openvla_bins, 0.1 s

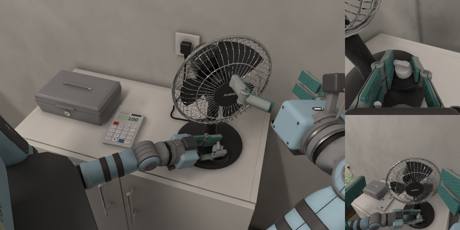R 161 -59 533, -27 -60 75, 94 -1 33, 120. L 129 92 912, 85 -5 53, 36 77 -52, 32. Camera 743, 1 -74 -68

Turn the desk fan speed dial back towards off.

128 128 128 128 128 128 255 128 128 128 128 128 128 60
